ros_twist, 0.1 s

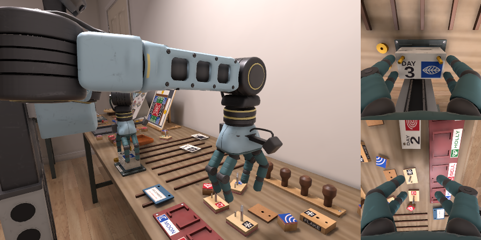R 305 -512 125, 0 1 -100, -100 7 0, 57, tips 19 -37 131, 19 37 131, -19 36 131, -19 -36 131. L 224 -28 60, 0 0 -100, -1 -100 0, 94, tips 18 55 131, 19 -55 131, -19 -55 131, -19 55 131. Base. Camera 7 -795 357, 50 84 -22, 85 -52 -4

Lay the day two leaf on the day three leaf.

right_twist: {linear: {x: 0.011, y: -0.052, z: -0.010}, angular: {x: 0.00, y: 0.00, z: 0.00}}
right_gripper: {position: 0.058}
right_thumb: {thumb_x: 0.000, thumb_y: 0.000, thumb_z: 0.000}
right_index: {index_x: 0.000, index_y: 0.000, index_z: 0.000}
right_middle: {middle_x: 0.000, middle_y: 0.000, middle_z: 0.000}
right_ring: {ring_x: 0.000, ring_y: 0.000, ring_z: 0.000}
left_twist: {linear: {x: 0.001, y: 0.001, z: 0.059}, angular: {x: 0.00, y: 0.00, z: 0.00}}
left_gripper: {position: 0.095}
left_thumb: {thumb_x: 0.000, thumb_y: 0.000, thumb_z: 0.000}
left_index: {index_x: 0.000, index_y: 0.000, index_z: 0.000}
left_middle: {middle_x: 0.000, middle_y: 0.000, middle_z: 0.000}
left_ring: {ring_x: 0.000, ring_y: 0.000, ring_z: 0.000}
cmd_vel: {linear: {x: 0.000, y: 0.000}, angular: {z: 0.00}}
